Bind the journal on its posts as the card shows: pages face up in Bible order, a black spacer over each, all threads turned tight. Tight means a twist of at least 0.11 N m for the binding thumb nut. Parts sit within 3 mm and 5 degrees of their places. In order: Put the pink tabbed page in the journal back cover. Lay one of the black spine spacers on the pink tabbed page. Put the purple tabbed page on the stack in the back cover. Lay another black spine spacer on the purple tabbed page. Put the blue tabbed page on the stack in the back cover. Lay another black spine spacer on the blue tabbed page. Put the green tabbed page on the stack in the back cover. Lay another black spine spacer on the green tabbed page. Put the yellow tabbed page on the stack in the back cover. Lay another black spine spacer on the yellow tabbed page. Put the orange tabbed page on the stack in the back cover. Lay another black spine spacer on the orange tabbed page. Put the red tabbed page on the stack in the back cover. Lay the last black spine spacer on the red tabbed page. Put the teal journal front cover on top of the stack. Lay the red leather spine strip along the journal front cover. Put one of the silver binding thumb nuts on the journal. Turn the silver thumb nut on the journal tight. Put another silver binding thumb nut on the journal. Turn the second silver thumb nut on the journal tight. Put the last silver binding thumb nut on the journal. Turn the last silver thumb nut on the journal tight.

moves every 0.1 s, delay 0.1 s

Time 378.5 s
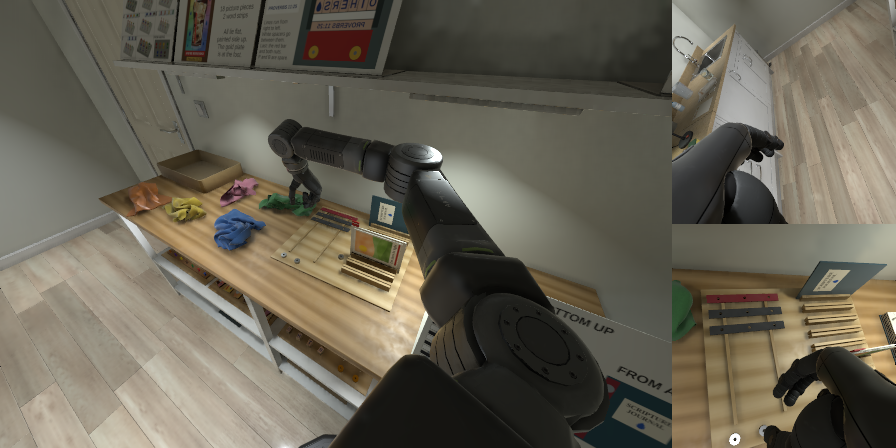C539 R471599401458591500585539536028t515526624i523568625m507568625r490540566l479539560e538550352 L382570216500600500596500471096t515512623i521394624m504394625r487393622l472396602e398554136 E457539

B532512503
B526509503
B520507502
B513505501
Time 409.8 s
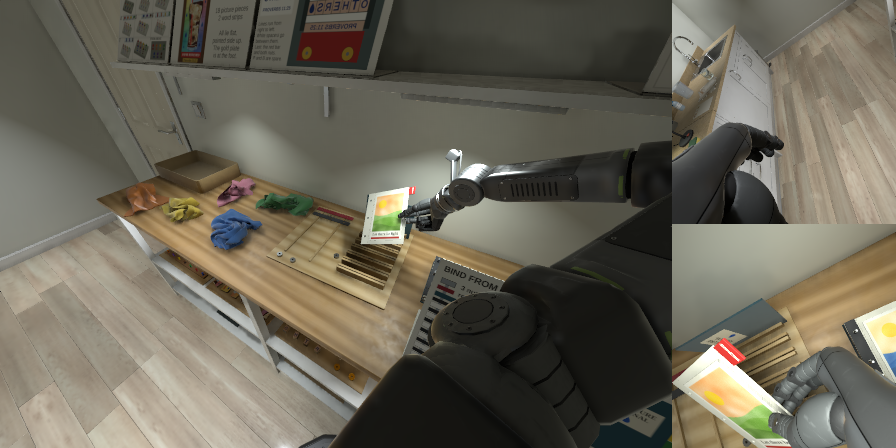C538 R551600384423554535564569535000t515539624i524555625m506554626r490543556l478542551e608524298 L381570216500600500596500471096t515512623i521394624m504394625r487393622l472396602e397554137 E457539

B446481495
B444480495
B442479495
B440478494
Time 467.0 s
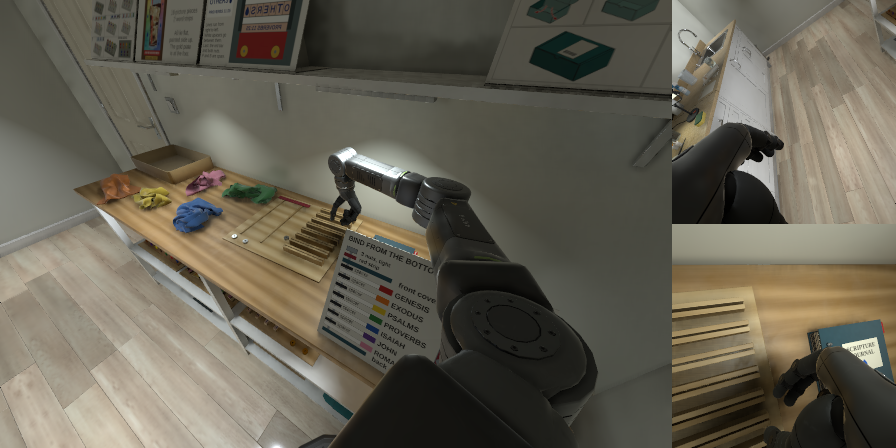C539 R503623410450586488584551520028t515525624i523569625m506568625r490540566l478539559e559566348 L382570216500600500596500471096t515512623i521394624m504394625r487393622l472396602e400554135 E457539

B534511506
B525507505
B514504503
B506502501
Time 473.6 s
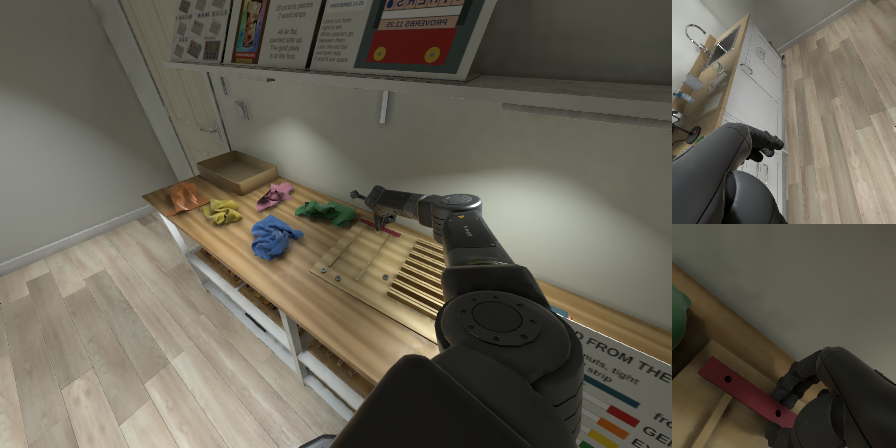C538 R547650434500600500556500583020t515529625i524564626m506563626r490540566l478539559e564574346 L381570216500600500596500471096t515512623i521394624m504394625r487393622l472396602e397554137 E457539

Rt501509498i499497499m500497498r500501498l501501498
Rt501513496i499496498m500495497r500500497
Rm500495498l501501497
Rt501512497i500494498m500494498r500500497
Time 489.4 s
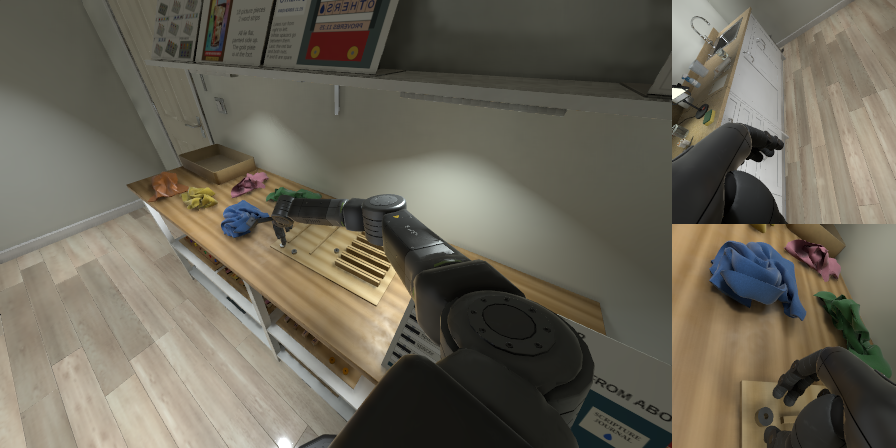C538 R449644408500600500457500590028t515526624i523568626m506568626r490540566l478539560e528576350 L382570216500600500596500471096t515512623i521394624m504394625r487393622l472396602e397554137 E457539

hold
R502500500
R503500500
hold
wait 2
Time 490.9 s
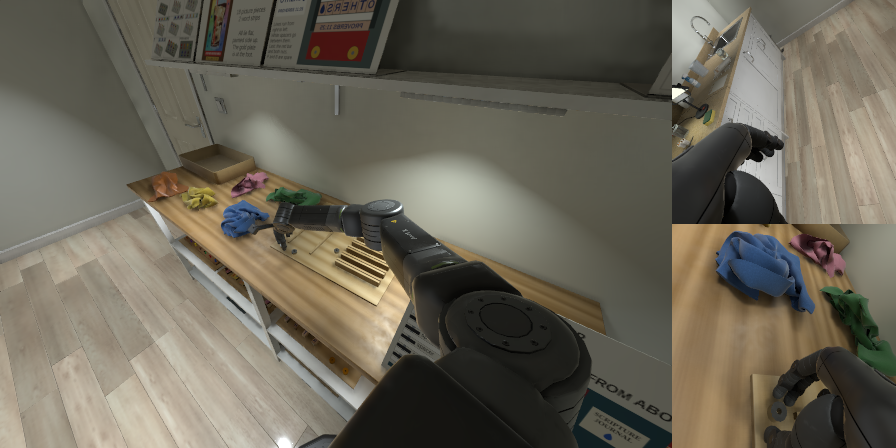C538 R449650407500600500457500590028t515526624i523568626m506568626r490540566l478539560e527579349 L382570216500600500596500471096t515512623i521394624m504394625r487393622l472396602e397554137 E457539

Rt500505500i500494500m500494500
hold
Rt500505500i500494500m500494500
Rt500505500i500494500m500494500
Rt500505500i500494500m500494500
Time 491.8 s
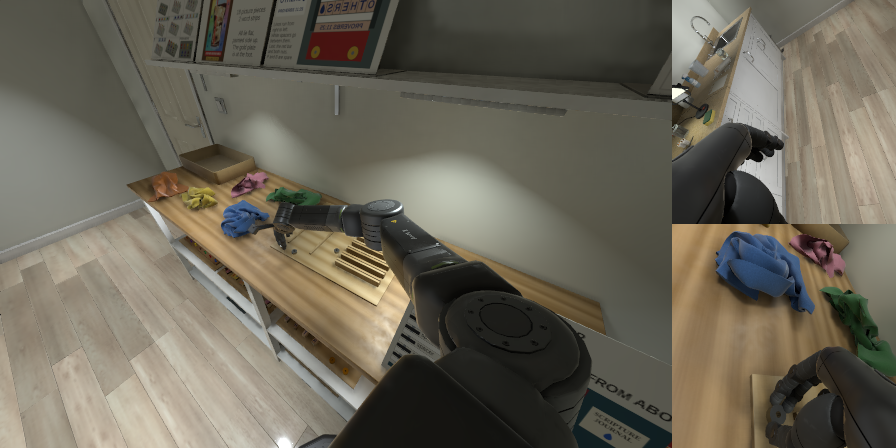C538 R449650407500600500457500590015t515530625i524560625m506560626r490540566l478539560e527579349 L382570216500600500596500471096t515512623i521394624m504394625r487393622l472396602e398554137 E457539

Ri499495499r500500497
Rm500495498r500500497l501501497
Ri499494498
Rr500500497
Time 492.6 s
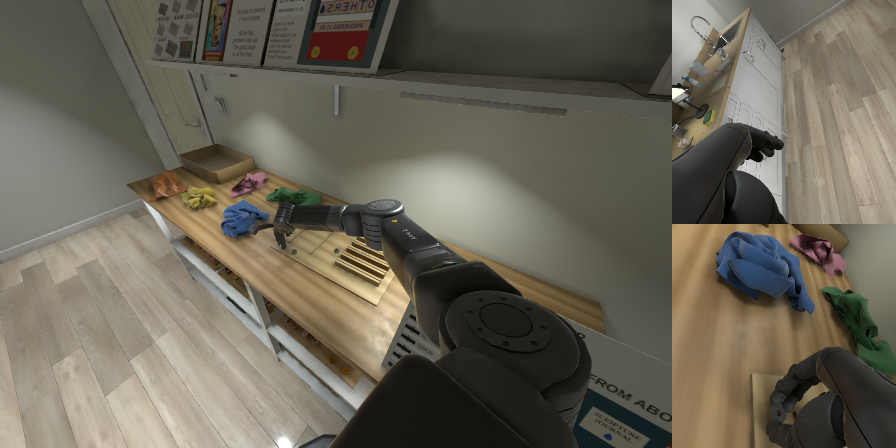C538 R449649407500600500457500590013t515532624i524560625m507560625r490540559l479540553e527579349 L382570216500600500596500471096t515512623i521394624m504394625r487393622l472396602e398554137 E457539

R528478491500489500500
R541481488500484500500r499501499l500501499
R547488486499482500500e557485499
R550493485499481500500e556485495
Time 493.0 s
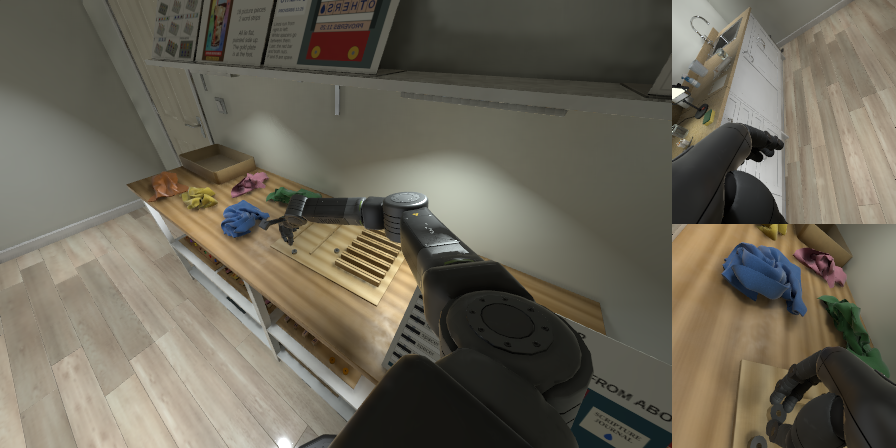C538 R459642404500600501445499584013t515532624i524560625m507560625r490541557l479540552e542575350 L382570216500600500596500471096t515512623i521394624m504394625r487393622l472396602e398554137 E457539

R549494484499480500500r500501499l500501499
R549494483499480500500
R549494484499480500500
R550494484500480500500
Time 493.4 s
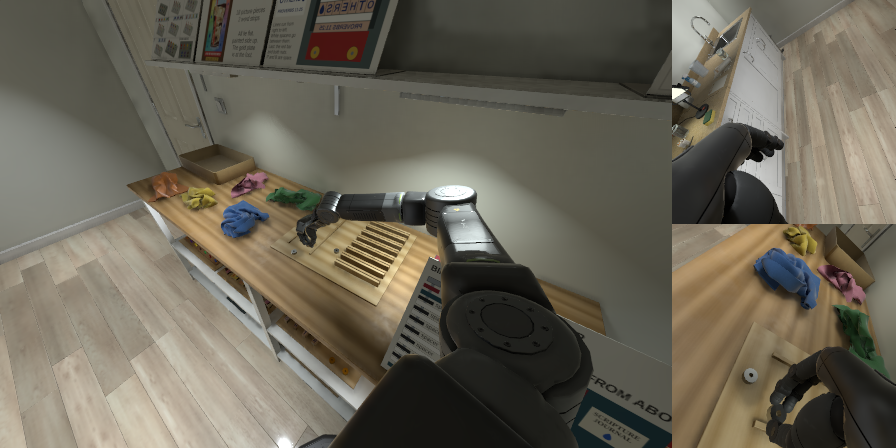C538 R480639397500600500423500564013t515532624i524560625m507560625r490542556l478542551e568568346 L382570216500600500596500471096t515512623i521394624m504394625r487393622l472396602e397554137 E457539

R550494484500480500500
R550494484499480500500
R549494485499480501500
R549495484499481500500
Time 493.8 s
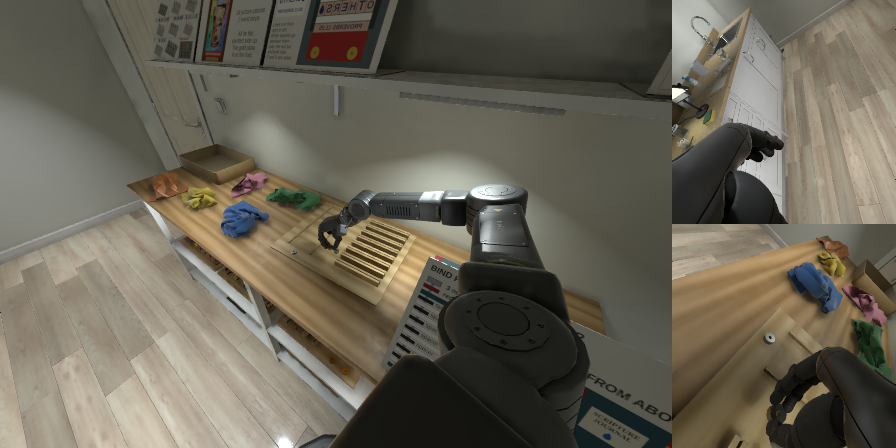C538 R498637391500600501410500544013t515532624i524560625m507560625r490542556l478542551e580564340 L381570216500600500596500471096t515512623i521394624m504394625r487393622l472396602e397554137 E457539

R549494484499481500500
R549494484499480500500
R548494485499480500500
R548494485499480500500
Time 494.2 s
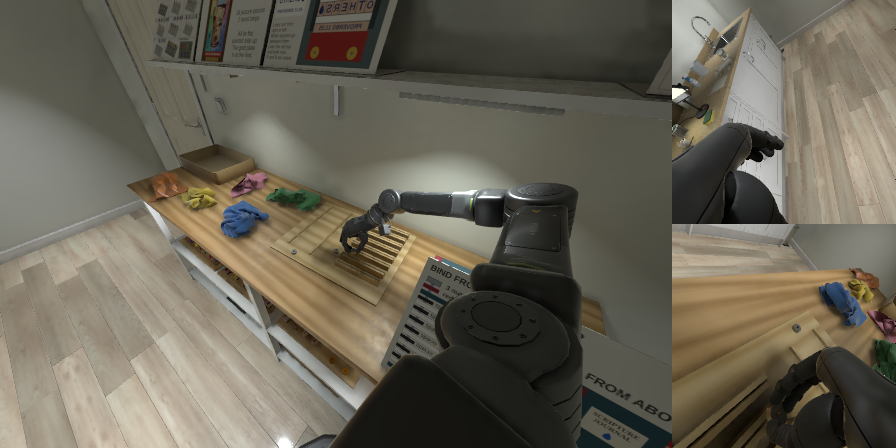C538 R517635385500600500402500518013t515532624i524560625m507560625r490542556l478542551e592559332 L381570216500600500596500471096t515512623i521394624m504394625r487393622l472396602e397554137 E457539

R549494485500480500500
R548494485500480500500
R548494485499480500500
R546494486499481500500e511496488
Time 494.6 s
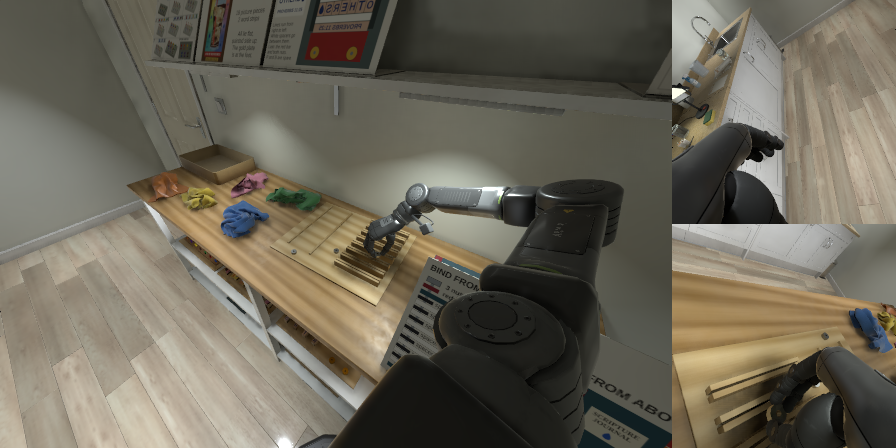C538 R537633378500600501400500491013t515532624i524560625m507560625r490542556l478542551e599554325 L381570216500600500596500471096t515512623i521394624m504394625r487393622l472396602e397554137 E457539

R546495486499481499500
R546494486499481499500
R546495486499480499500
R544496486500481500500
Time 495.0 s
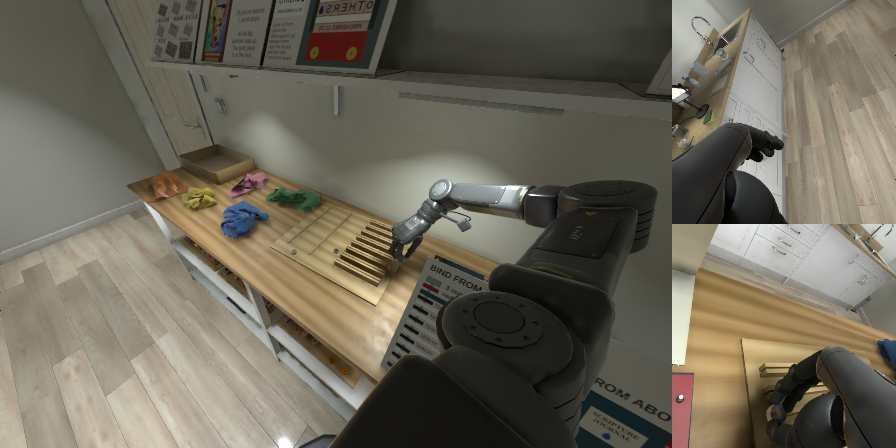C538 R556630372500600500406500465013t515532624i524560625m507560625r490542556l478542551e602552320 L381570216500600500596500471096t515512623i521394624m504394625r487393622l472396602e397554137 E457539

R541499487500482500500
R533507490499485499500
R524514492499489499500
R513515496499494499500
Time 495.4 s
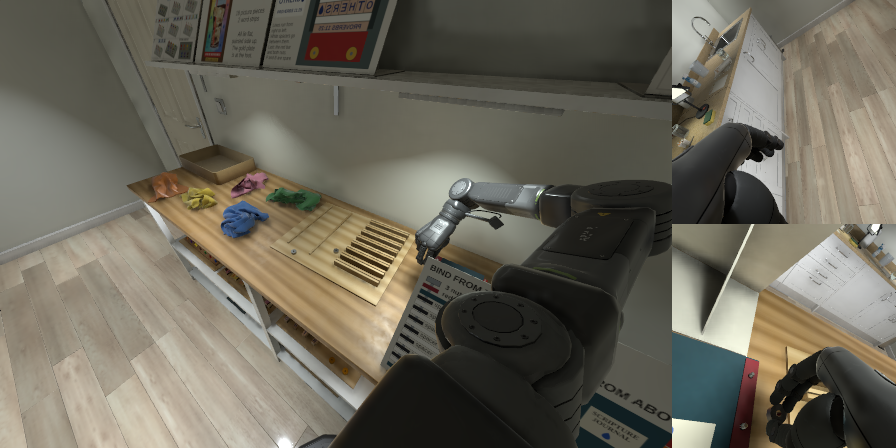C538 R572631367499600500418499443013t515532624i524560625m507560625r490542556l478542551e604551317 L381570216500600500596500471096t515512623i521394624m504394625r487393622l472396602e397554137 E457539

R505511498500497499500
R501506500
hold
hold
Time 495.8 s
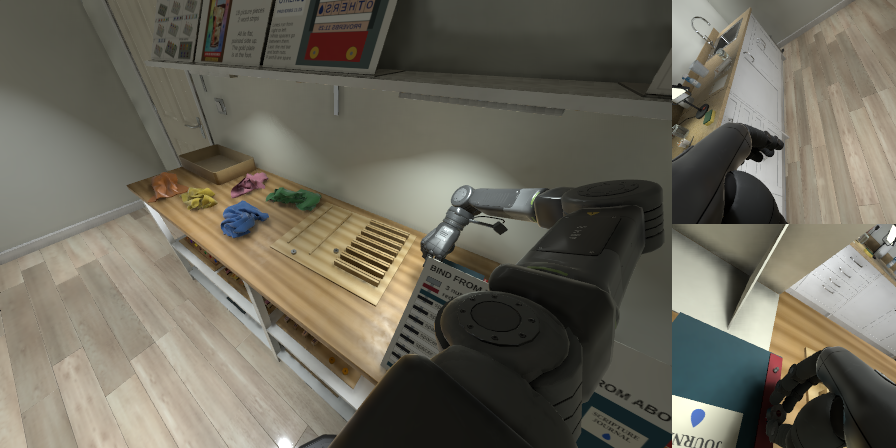C538 R576636366500600500422500438013t515532624i524560625m507560625r490542556l478542551e603551319 L381570216500600500596500471096t515512623i521394624m504394625r487393622l472396602e397554137 E457539

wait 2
R498499500
R497499500
R496499500
hold
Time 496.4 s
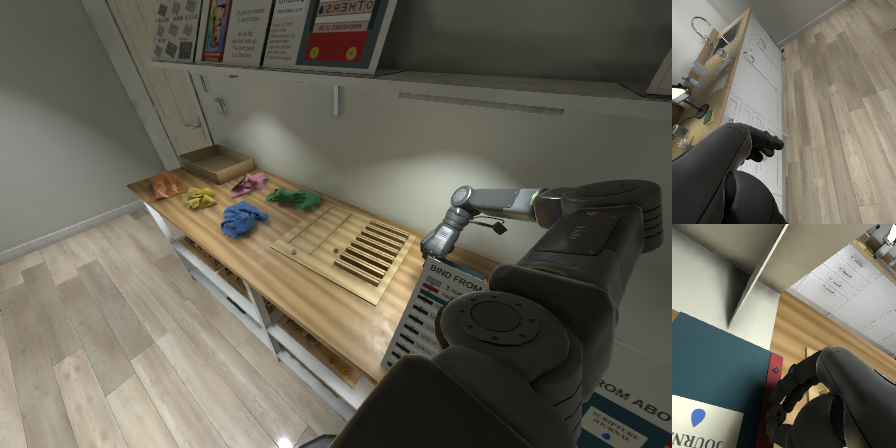C538 R576636366500600500421500438013t515532624i524560625m507560625r490542556l478542551e603552319 L381570216500600500596500471096t515512623i521394624m504394625r487393622l472396602e397554137 E457539

hold
R499499501
hold
hold
R500501501499500501500
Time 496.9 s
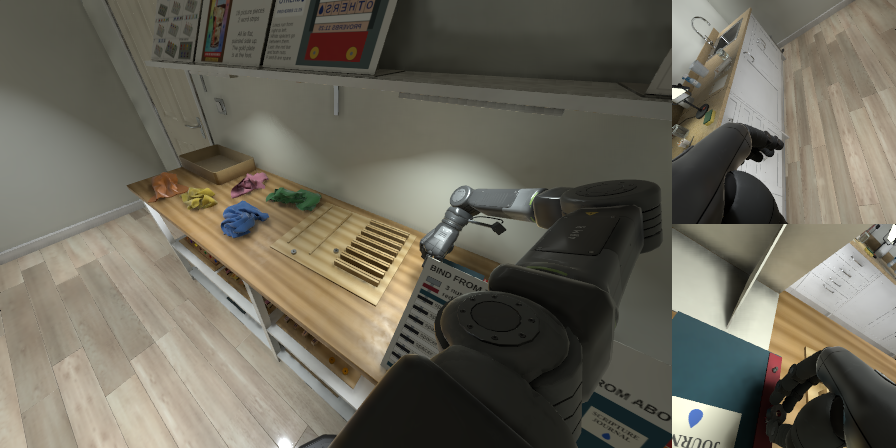C538 R576636366500600500421500438013t515532624i524560625m507560625r490542556l478542551e603552319 L381570216500600500596500471096t515512623i521394624m504394625r487393622l472396602e397554137 E457539

R500503501499500502500
R500505501
R500505501500500501500i499495499m499496499r500501500
R499503501
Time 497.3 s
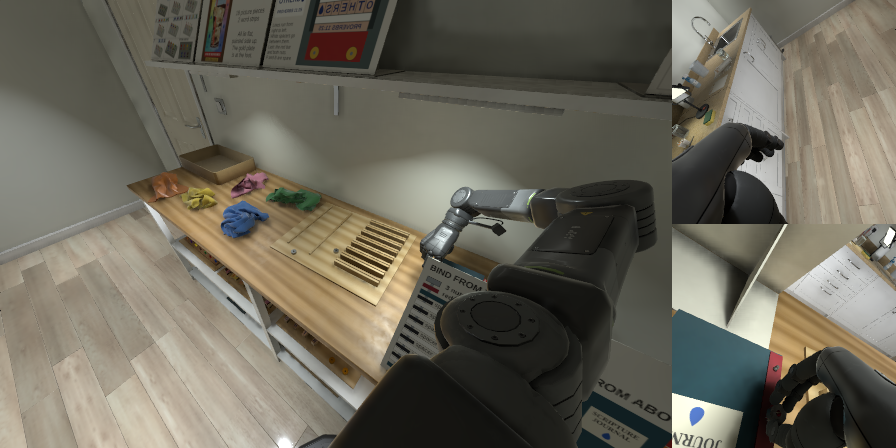C538 R576637366498600499421498438013t515532624i524560625m507560625r490542556l478542551e602552320 L381570216500600500596500471096t515512623i521394624m504394625r487393622l472396602e397554137 E457539

R499502500
R499502500
hold
hold
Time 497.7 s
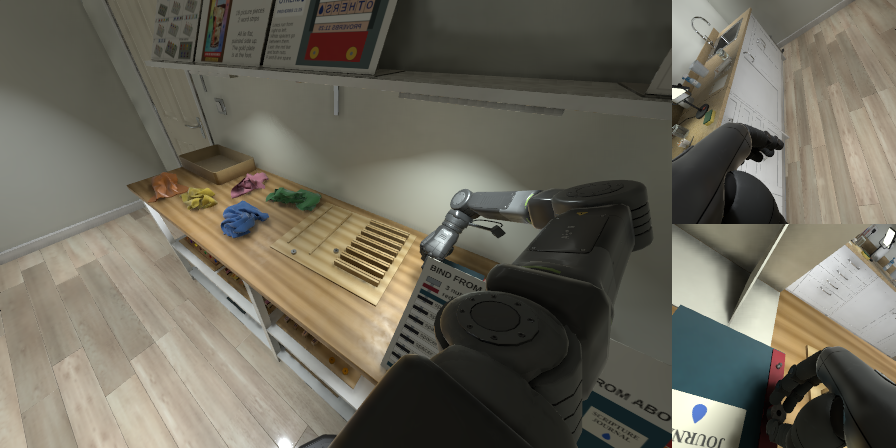C538 R576639366498600499422498438013t515533624i524560626m506560626r490543556l478542551e602553321 L381570216500600500596500471096t515512623i521394624m504394625r487393622l472396602e397554137 E457539

R498500500500501499500
R498500500501504497500t501512496i499494497m500494497
R499500500501514498500t501513496
R499500500500526499500
R499499499500541500500
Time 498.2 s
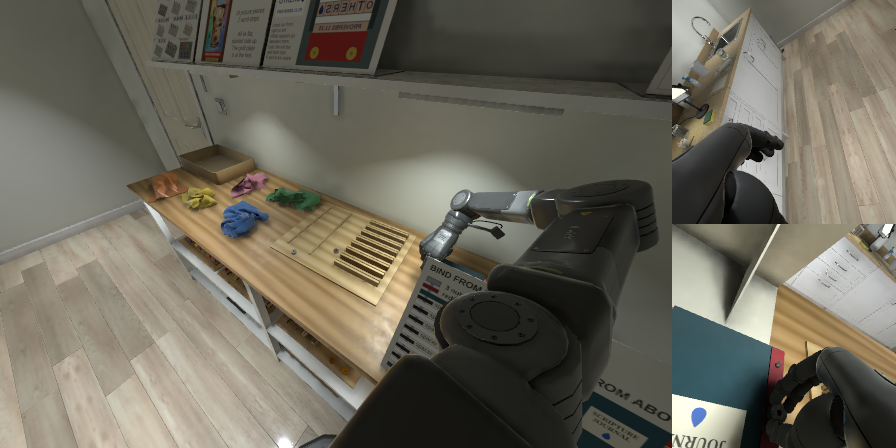C538 R576639366500600500417500444012t515533624i524559625m506560625r490543556l478542551e603552319 L381570216500600500596500471096t515512623i521394624m504394625r487393622l472396602e397554137 E457539

R499499499500553500500e521486463
R500499499500559500500e525493451
R499499499500558500500e522498452
R498499499501549500500e516497459
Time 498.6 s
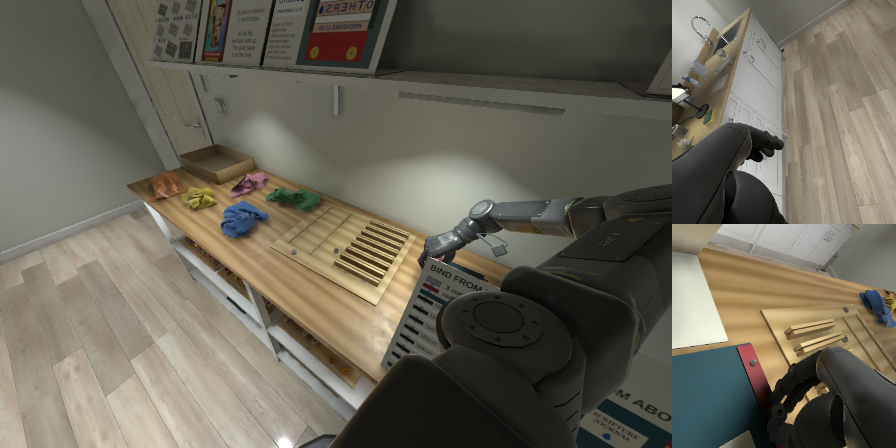C538 R576639366500600499400501508012t515533624i524560625m506560625r490543556l478542551e610547306 L381570216500600500596500471096t515512623i521394624m504394625r487393622l472396602e397554137 E457539

R498499499501538500500t501509497i499495499m500495498
R498499499500522501500t501503499i500498499m500498499
R499500500500508500500t500499500i500501500m500501500
R499500500500489500500t501499500i500502500
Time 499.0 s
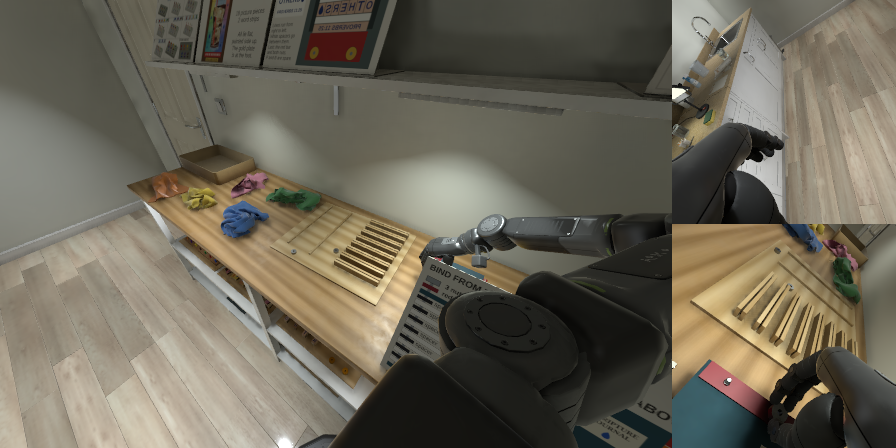C538 R576639366500600500419500559013t514533624i524560625m506561626r490543556l478542551e614544295 L381570216500600500596500471096t515512623i521394624m504394625r487393622l472396602e396554138 E457539

R500500500500474500500t501498500i500502500m500502500
R500500500500464500500t501498500i500503500m500502500
R500500501500460500500t500496500i500504500m500504500
R499500501500459500500
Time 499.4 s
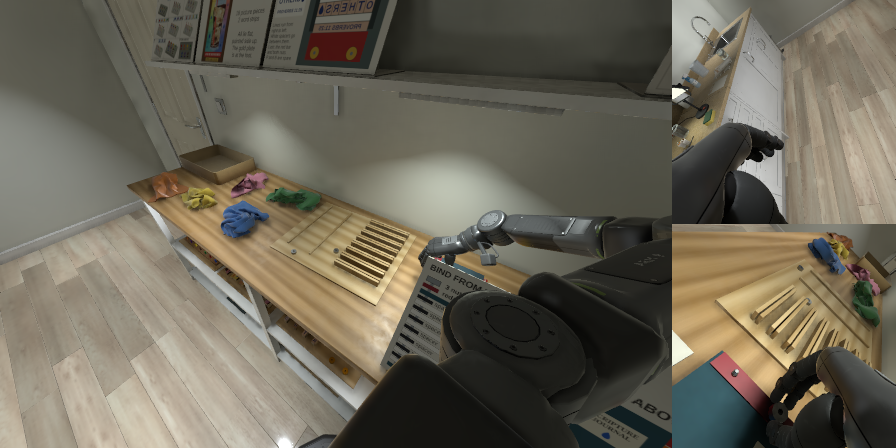C538 R576639366499600500406500534018t515531624i525562625m506564626r490543556l478542551e614550298 L381570216500600500596500471096t515512623i521394624m504394625r487393622l472396602e396554138 E457539

R499499502500459500500
R499499501500459499500r500500503l500499501
R499499501500460499500t501503500i499498500m501496499r500497510l501497509
R498499501499463499500t501504500i499496500m501494499l501498509
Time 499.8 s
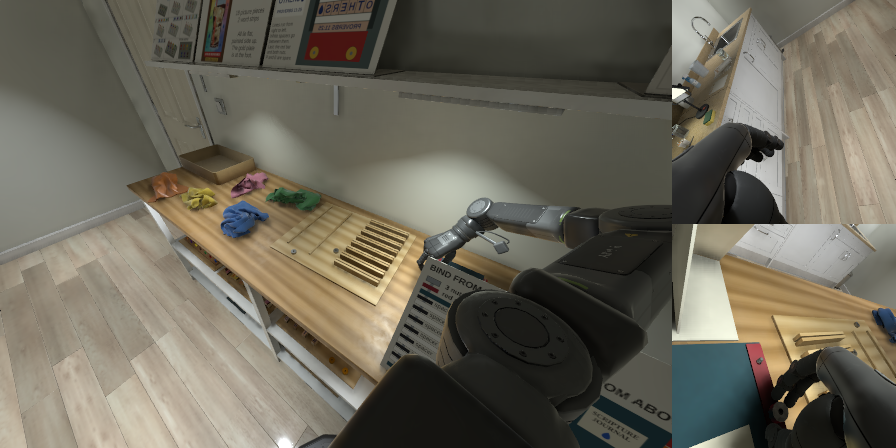C538 R576639366499600500403500478023t514528624i524566625m506567626r490543556l478541551e609555309 L381570216500600500596500471096t515512623i521394624m504394625r487393622l472396602e396554137 E457539

R498499501499468500500
R499499501499481500500t500503500i500496500m500501500
R500499500500496499500t500498500i500498500m499500500
R499499499500513499500t500503499m500497499l500500499
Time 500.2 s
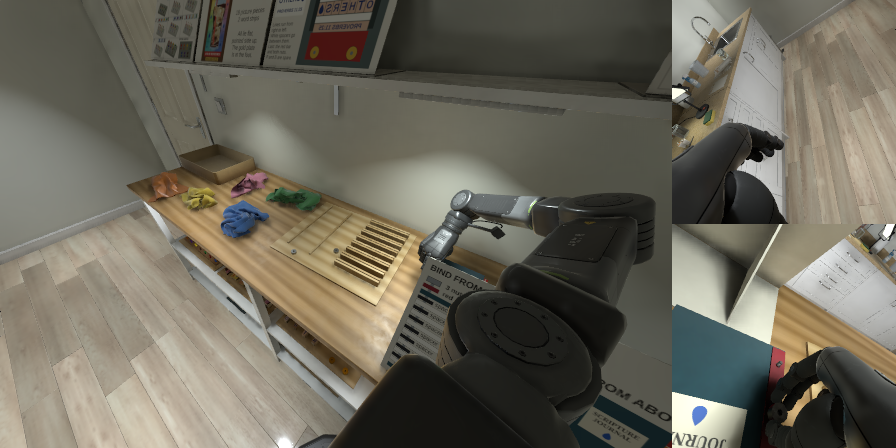C538 R576639366499600500421499439016t515531624i524562625m507563625r490540566l479539560e604556318 L381570216500600500596500471096t515512623i521394624m504394625r487393622l472396602e397554137 E457539

R499500499500527500500t500508498i499497499m500494499r500500497l500500497
R500500499500542500500t500506499i499498499m500496499
R499499499500553500500t501505499r500500497
R499499499500560500500t501506498i500498499m499495498r500500497l501501498
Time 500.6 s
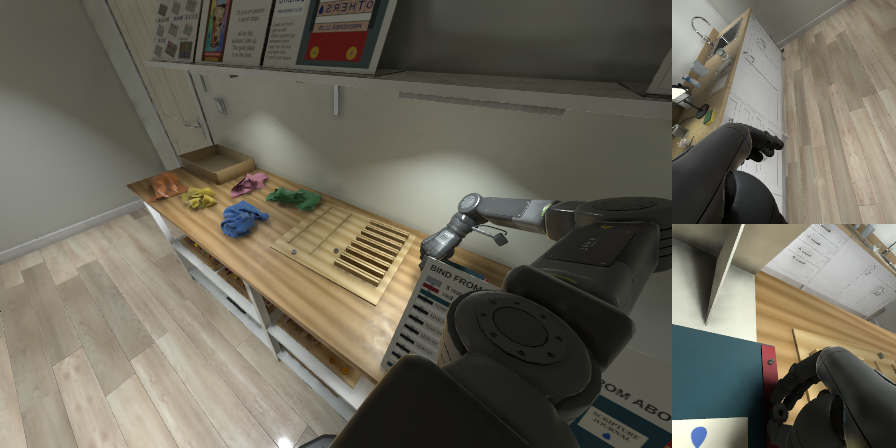C538 R576639366500600500405500468014t515533624i523561625m507563625r490540564l479539557e608555312 L381570216500600500596500471096t515512623i521394624m504394625r487393622l472396602e397554137 E457539

R499499499500559500500t502507498i500497499m500494498l501501498
R499499500501550500500t502508498i500496499r500500497l501501498
R499499500501539500500t501506498i499497499m500495498
R499499500501523500500t500502499i500499499m500498499r500500501l500500501
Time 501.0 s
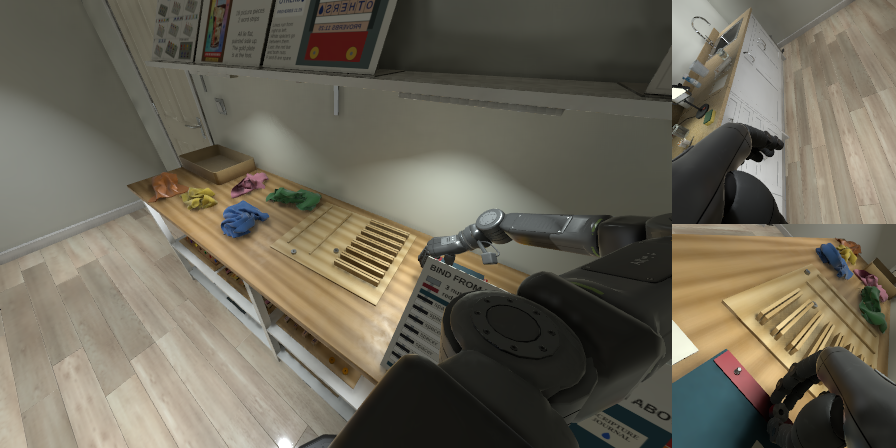C538 R576639366500600500412500548013t515534623i524560625m506563625r490540560l479540555e614547296 L381570216500600500596500471096t515512623i521394624m504394625r487393622l472396602e396554138 E457539

R499499500500509500500t500499500i500501500m499500500
R500499500500490500500t500498500i500502500m500501500
R500499500500474500500t500498500i500502500m500502500
R500500501500464500500t500497500i500503500m500502500
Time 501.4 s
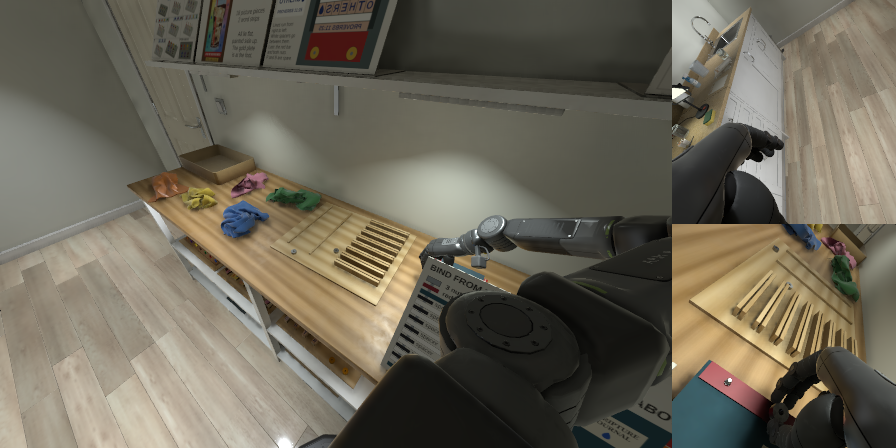C538 R576639366500600500417500556016t515532623i524562625m506564626r490540562l479540556e615546295 L381570216500600500596500471096t515512623i521394624m504394625r487393622l472396602e397554138 E457539

R499500501500461500500t500498500i500502500
R499499502500460500500
R499499502499459500500t500499500r500500501l500499501
R499499501499459500500t500498501i500501501m500501500r500500502l500500502
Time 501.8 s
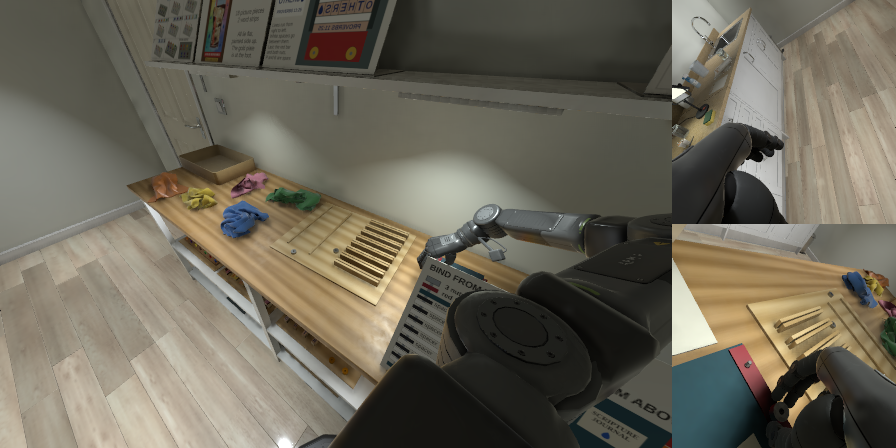C538 R576639366500600500400500506021t515530623i524565625m506566626r490540562l479540556e612554303 L381570216500600500596500471096t515512623i521394624m504394625r487393622l472396602e396554137 E457539

R498499501500460499500t500500501i500499501m500496500r500500504l500499504
R498499501500463499500t500503501i500496501m500494500
R498500501499468499500i500494500
R499500500499480500500t500505500i500494499m500495499
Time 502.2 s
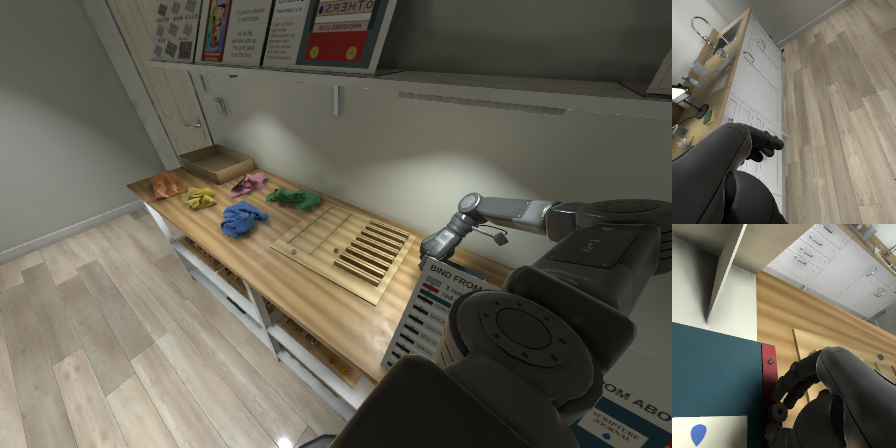C538 R576639366500600500412500453019t515530624i524564626m506563626r490540565l479539559e606556315 L381570216500600500596500471096t515512623i521394624m504394625r487393622l472396602e397554137 E457539

R499499500500496500500t500502499i500497499m500498499
R500499500500513500500t501506498i499496498m500497498r500500499l500500499
R500499499500527499500t501511496i499494498m500494497r500500497l501500497
R500499499500542499500t502513496i498493498
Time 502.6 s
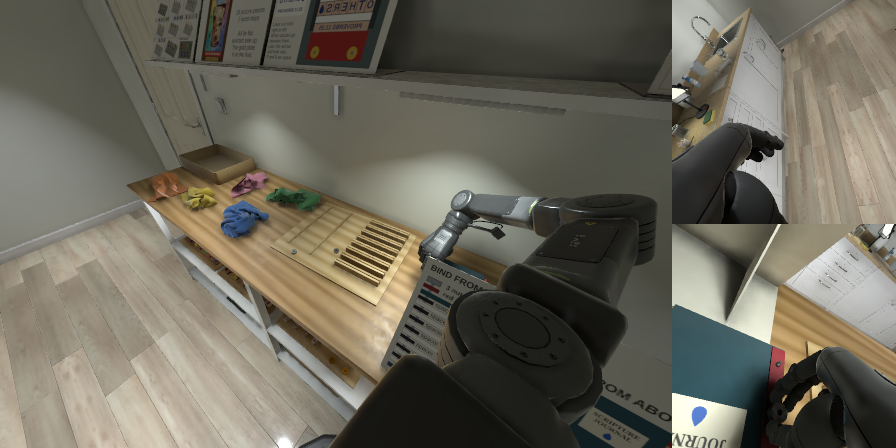C538 R576639366500600500417500444015t515532624i524561626m506561626r490540566l479539560e605556317 L382570216500600500596500471096t515512623i521394624m504394625r487393622l472396602e397554137 E457539

R499499499500553500500t502511497m500493497r500500497
R499499498500559500500r500500497l501500497
R499499498500559500500i499493498
R499498499501551500500r500500497
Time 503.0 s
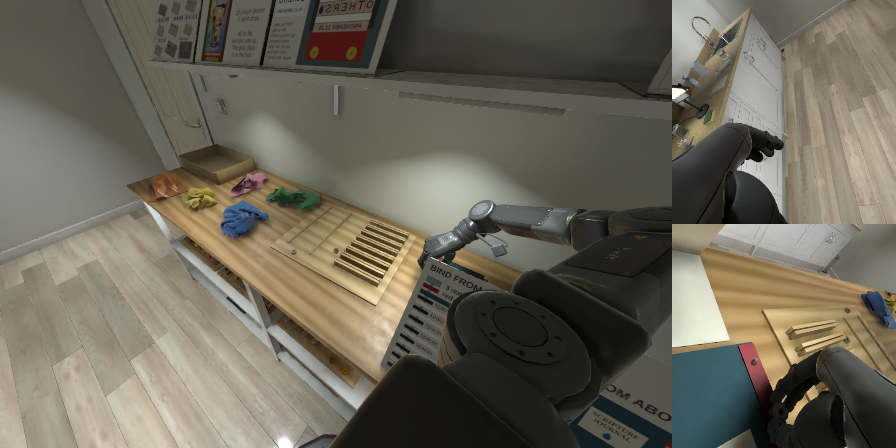C538 R576639366500600499400500507013t514533624i524561626m506561625r490540562l479539556e612553303 L381570216500600500596500471096t515512623i521394624m504394625r487393622l472396602e397554137 E457539

R499498499501539501500t502508498i499495499m500495499l500500499
R499499500501523501500t501503499i499498499m500498499r500500501l500500501
R499499500500508500500t500499500i499501500m500501500
R499499500500490500500t500499500i500501500
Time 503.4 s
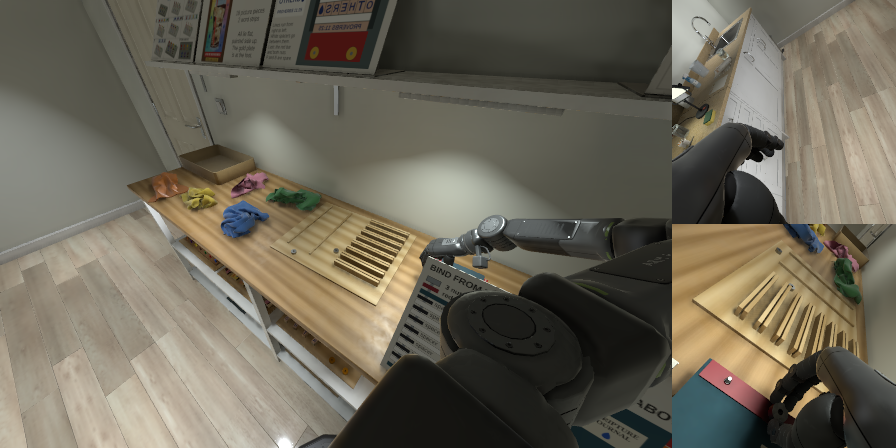C538 R576639366499600500419500559014t514533624i524561626m506561626r491540560l479539555e615546294 L381570216500600500596500471096t515512623i521394624m504394625r487393622l472396602e396554138 E457539

R499499500500475500500t500498500i500502500m500502500
R499499501500465500500t500497500i500502500m500502500e496517517
R499499501500461500500t500496500i500503500m500504500
R499499501500459500500t500498500m500503499
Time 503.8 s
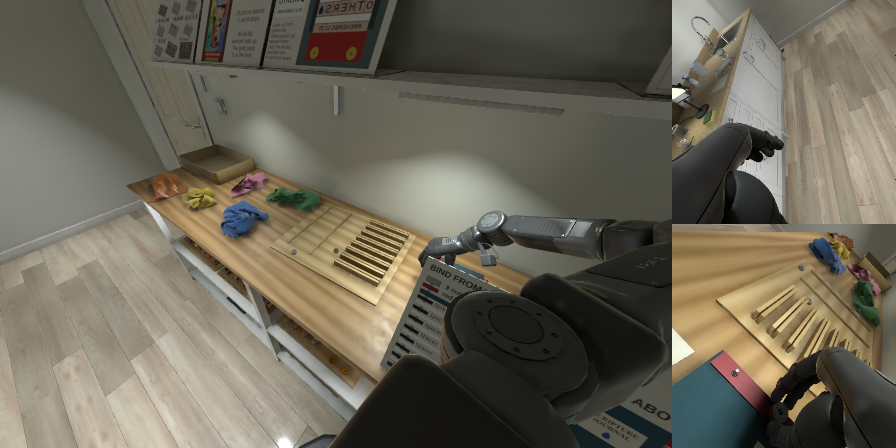C538 R576639366500600500406500534018t514531624i524563626m506564626r491540562l479539556e614551297 L381570216500600500596500471096t515512623i521394624m504394625r487393622l472396602e396554138 E457539

R499499501500459500500i500502500
R499499501499459499500t501499500i500502500r500500502l500500502
R499500501499460499500t501502500i500495499m500498500r499500505l500500504
R498499501500463500500t501504501i500493500m500496501
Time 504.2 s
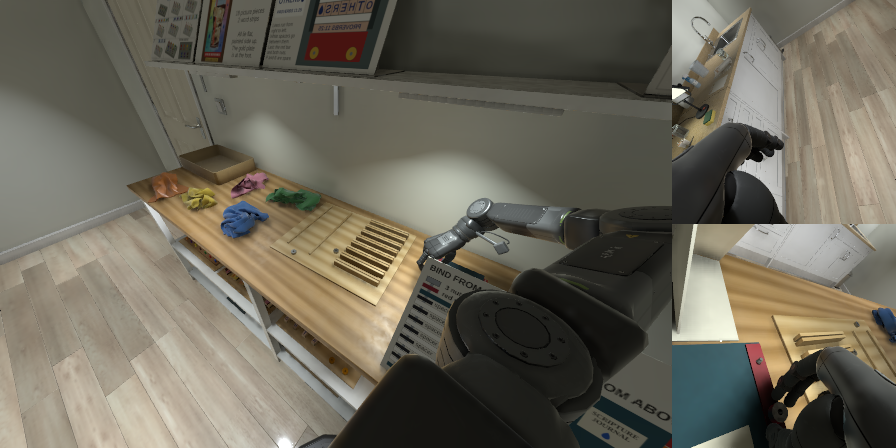C538 R576639366500600500402500478023t514528624i524566626m506567625r491540562l479539556e609555309 L381570216500600500596500471096t515512623i521394624m504394625r487393622l472396602e396554137 E457539

R498499501500468500500l500500502
R499499501500480499500t500504500i500496500m500496500
R499500501499492499500
Rt500505498i499495498m500498499r500500499l500500499
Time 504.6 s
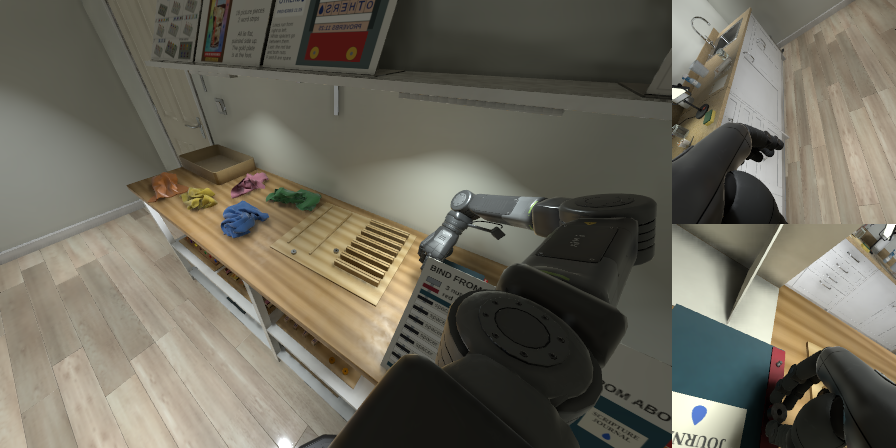C538 R576639366500600500421500439016t515531625i524561626m506563626r490540566l479539560e604556318 L381570216500600500596500471096t515512623i521394624m504394625r487393622l472396602e397554137 E457539

Rt501509497i499493497m500496498r500500497l500500497
Rl501500497
R499499500r500500497
Rt500508498i499494499r500500497l501501497
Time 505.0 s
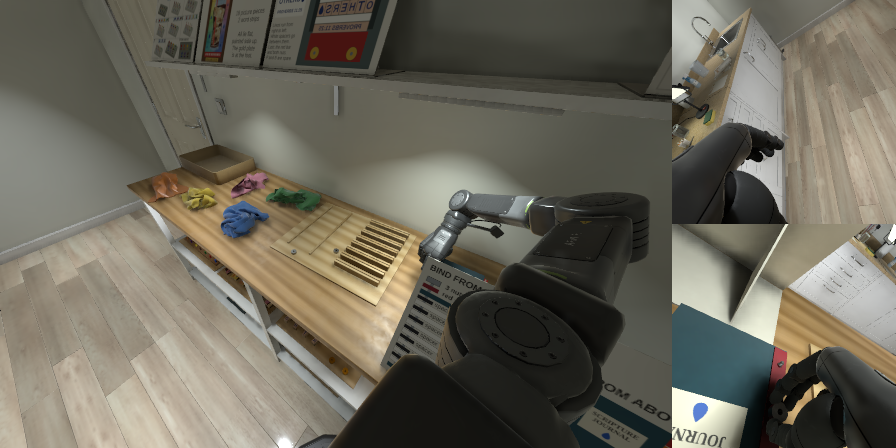C538 R576639366500600499422499438013t515533624i524560625m506562625r490540563l479539557e603557319 L381570216500600500596500471096t515512623i521394624m504394625r487393622l472396602e397554137 E457539

R499499500501501500500
R499499500500504500500r500500497
R499499500500514500500r500501497l500500498
R499499500500526500500
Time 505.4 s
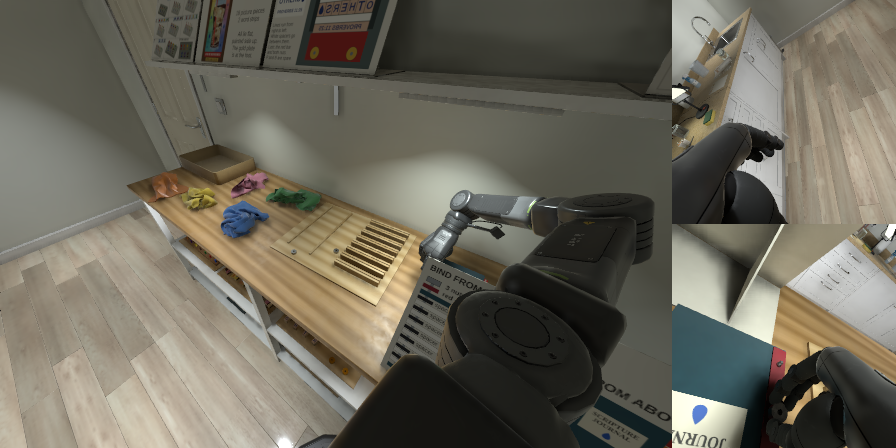C538 R576639366500600500419500441013t515533624i524560626m506562625r490540560l479540554e604556318 L381570216500600500596500471096t515512623i521394624m504394625r487393622l472396602e397554137 E457539

R499499499500541500500r500501497l500500498
R499499499500553500500
R499499499500559500500t503509498i498495498r500501498l500501498
R499499499501558500500t504510498i498494498m500495499
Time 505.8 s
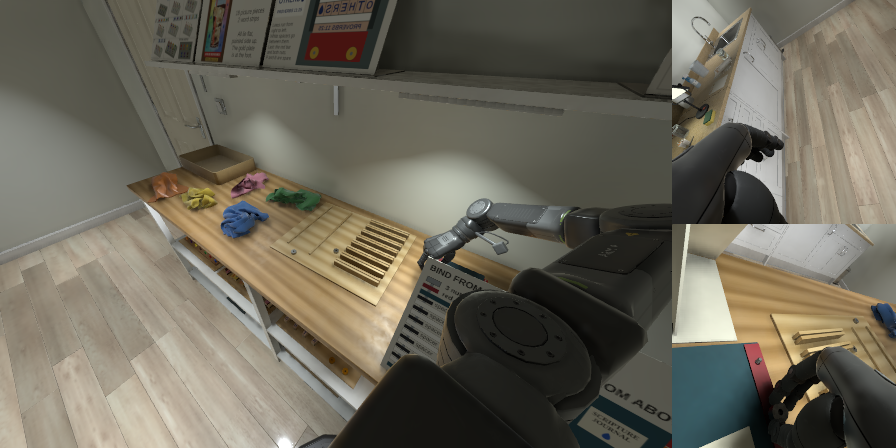C538 R576639366500600499400500508012t513533624i524559626m506562625r490541557l478540552e612553303 L381570216500600500596500471096t515512623i521394624m504394625r487393622l472396602e397554137 E457539

R498499499501549500500t504511497m500495498r500501499l500501499
R498499499501537500500t503509497i499495498m500496498
R499499500500523500500t501503499i500498499m500498499
R499499500500508500500t500499500i500501500m500501500r500499500
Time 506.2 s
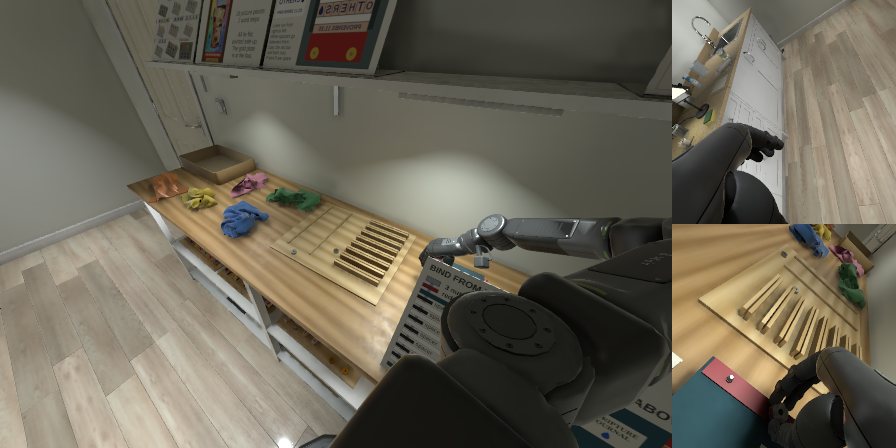C538 R576639366500600500418500557012t513534624i524559626m506562625r490542556l478541551e614547295 L381570216500600500596500471096t515512623i521394624m504394625r487393622l472396602e396554138 E457539

R499499500500489500500t500498500i500501500m500501500
R499499500500474500500t500498500i500502500m500502500
R499500501500464500500t500497500i500502500m500502500
R500500501500460500500t500496500i500506500m500504500r500500502l500499501
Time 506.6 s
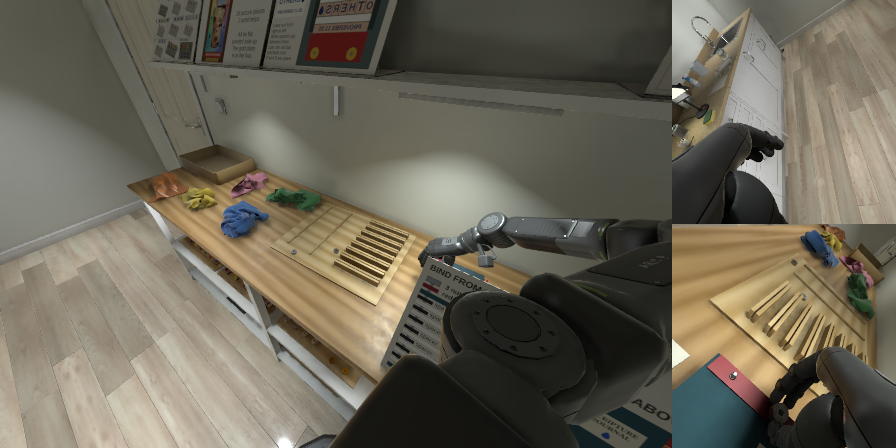C538 R576639366500600500409500540017t513531624i524561626m506565625r490541556l478541551e615549296 L381570216500600500596500471096t515512623i521394624m504394625r487393622l472396602e397554138 E457539

R499499502500459500500t501496500r500500505l500499504
R499499501500460500500i499504500m500501500l500499503
R499499501500460499500t502499500r500500503l501499505
R499499501499460499500t501503500i499496500m500497500r500500506l501499506
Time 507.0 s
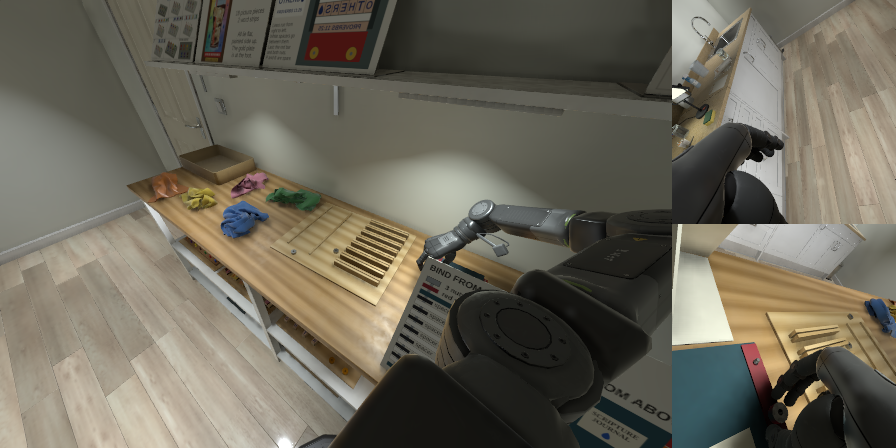C538 R576639366500600500402500478025t514527624i524567626m506567625r490541561l478540555e609556309 L381570216500600500596500471096t515512623i521394624m504394625r487393622l472396602e396554137 E457539

R498499501499462499500t501505500i500494500m500495500
R498499501500468500500i500494500m500495500
R499499500500481500500t500504500i500495500m500495500
R499500500499496500500t500498500i500498499m500495500
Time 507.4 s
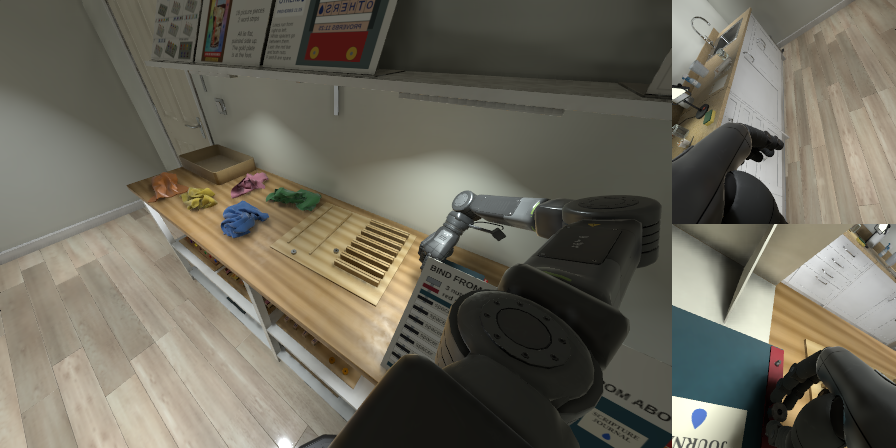C538 R576639366499600500420500440017t515531624i524562626m506563625r490540566l479539560e605557317 L381570216500600500596500471096t515512623i521394624m504394625r487393622l472396602e397554137 E457539

R499500500499513499500t500503499i500496499m500499499r500500499l500500499
R499500500500527499500t501509497i499494498m500498498r500500497l500500497
R500499499501542499500t501513496i499494498m500497497l501500497
R499499499500553500500t502512497m500495498r500500497
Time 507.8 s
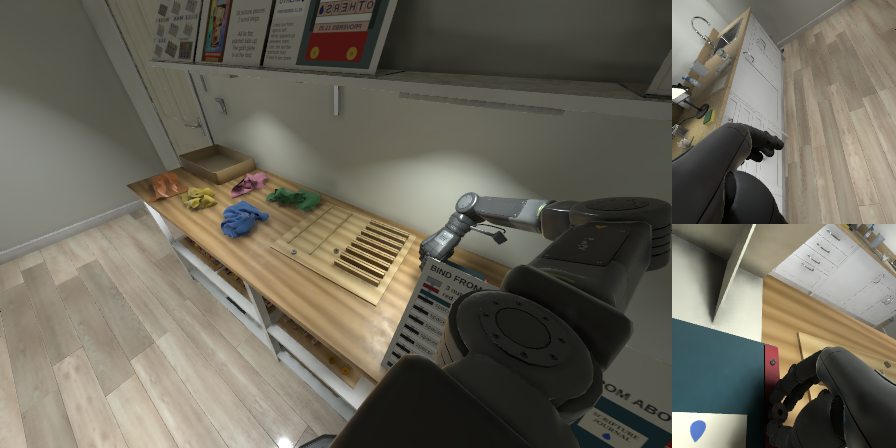C538 R576640366500600500408500460014t515532624i524560625m506562625r490541564l479539558e606556315 L381570216500600500596500471096t515512623i521394624m504394625r487393622l472396602e397554137 E457539

R499499499500558500500t502509498r500500497l501501497
R499499500501558500500t502510498i499495499m499493498
R499498500501550500500r500500497
R499498500501538501500t502507498i499496499m500494498l500500499
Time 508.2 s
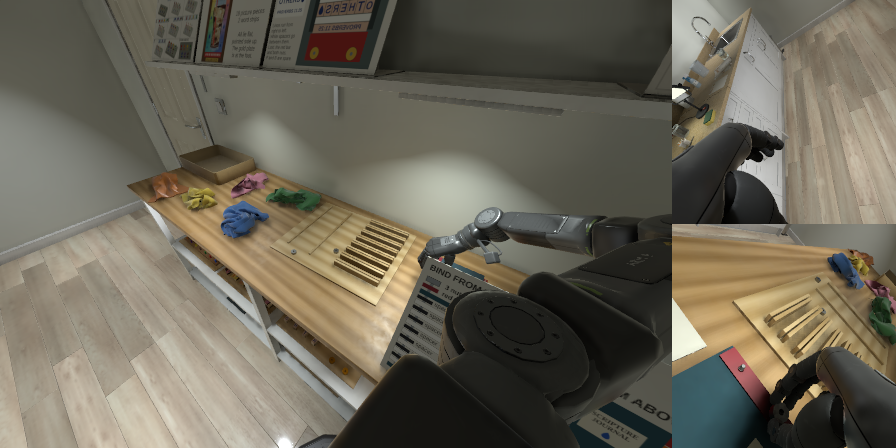C538 R576639366500600499410501543013t514534624i524560626m506563625r491541561l479540555e614549297 L381570216500600500596500471096t515512623i521394624m504394625r487393622l472396602e397554138 E457539

R499499500501523501500t501502499i500498499m501498499r500500501l500499500
R499499500500508500500t500499500i500500499m501501500l500500501
R499499500500490500500t500499500i500501500m500501500
R499499501500474500500t500498500i500502500m500502500
